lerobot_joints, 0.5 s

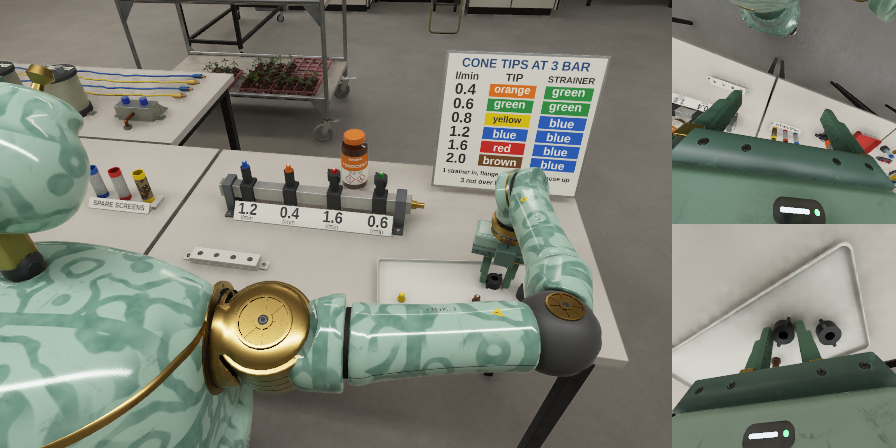R joints 115 92 -109 89 -122 104 -18, 385 -598 22, 0 1 -100, -30 -95 -1, 32. L joints 156 41 -89 110 -87 138 -153, 291 166 372, 1 0 -100, 0 100 0, 110. Torso joints 280. Base. Camera -195 -344 674, 75 6 -66, 5 -100 -4
{"right_j1.pos": 114.6, "right_j2.pos": 91.9, "right_j3.pos": -109.3, "right_j4.pos": 88.6, "right_j5.pos": -122.4, "right_j6.pos": 103.6, "right_j7.pos": -18.3, "right_grip.pos": 29, "left_j1.pos": 156.5, "left_j2.pos": 40.9, "left_j3.pos": -89.4, "left_j4.pos": 110.3, "left_j5.pos": -87.4, "left_j6.pos": 137.5, "left_j7.pos": -153.4, "left_grip.pos": 100, "t1.pos": 280.1, "forward.pos": 0.0, "left.pos": 0.0, "turn_left.pos": 0.0}

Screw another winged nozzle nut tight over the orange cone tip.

{"right_j1.pos": 114.5, "right_j2.pos": 92.2, "right_j3.pos": -109.2, "right_j4.pos": 89.2, "right_j5.pos": -122.6, "right_j6.pos": 103.0, "right_j7.pos": -17.7, "right_grip.pos": 20, "left_j1.pos": 156.5, "left_j2.pos": 40.9, "left_j3.pos": -89.4, "left_j4.pos": 110.3, "left_j5.pos": -87.4, "left_j6.pos": 137.5, "left_j7.pos": -153.4, "left_grip.pos": 100, "t1.pos": 280.1, "forward.pos": 0.0, "left.pos": 0.0, "turn_left.pos": 0.0}
